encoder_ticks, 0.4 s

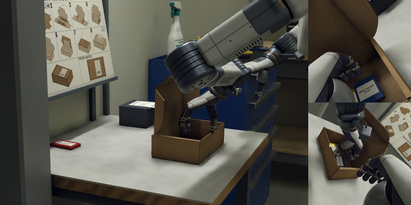R joints -4 86 -48 138 -10 -13 62, 320 -199 146, 21 23 -95, 62 72 31, 61, tips 15 9 125, 21 85 126, 4 84 125, -12 85 122, -27 87 110. L joints 54 17 -101 108 12 -88 100, 422 -25 56, 3 0 -100, -100 2 -3, 62, tips 14 -8 124, 21 -85 125, 4 -85 126, -13 -86 122, -27 -87 109. Torso joints 802. Base. Camera -64 1410 477, 40 -89 -22, -91 -41 1
2008,3026,1504,3616,1930,1902,2749,61,15,9,125,21,85,126,4,84,125,-12,85,122,-27,87,110,2660,2244,900,3275,2179,1052,3180,62,14,-8,124,21,-85,125,4,-85,126,-13,-86,122,-27,-87,109,802,0,0,2048

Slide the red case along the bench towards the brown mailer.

2008,3025,1503,3615,1931,1901,2747,61,15,9,125,21,85,126,4,84,125,-12,85,122,-27,87,110,2696,2249,922,3350,2223,984,3176,62,15,-7,124,21,-85,125,4,-86,126,-13,-86,122,-27,-88,109,802,0,0,2048
